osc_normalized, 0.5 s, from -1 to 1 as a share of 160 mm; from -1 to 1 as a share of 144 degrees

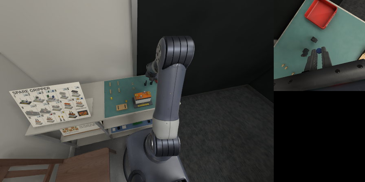R 563 -136 141, 33 -28 -90, -63 -77 1, 14. Base. Head -13 52. Camera 15 151 732, 60 -15 -79, -23 -97 1

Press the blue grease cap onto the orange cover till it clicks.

[-0.553, 0.571, 0.179, 0.001, -0.002, -0.028, 1.00, 0.000, 0.000, 0.000, 0.000, 0.000]
